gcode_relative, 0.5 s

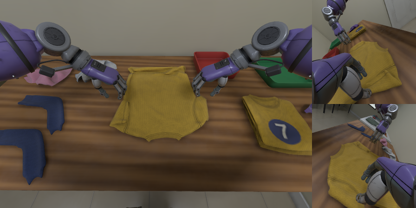R 507 -191 98, 0 0 -100, 9 100 0, 38, tips 15 20 124, 21 73 126, 4 73 126, -13 74 122. L 496 163 97, 1 0 -100, 3 100 0, 34, tips 15 -22 124, 21 -71 125, 4 -71 125, -13 -72 121. Base. Head 0 52. Camera 185 0 437, 62 0 -78, 0 -100 0

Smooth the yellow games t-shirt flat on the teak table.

T1 G91 G1 X-27.2 Y-0.3 Z-27.8 A0.0 B-0.1 C0.6 S38.0
T2 G91 G1 X-27.6 Y-5.1 Z-28.1 A0.0 B0.0 C-0.4 S33.8
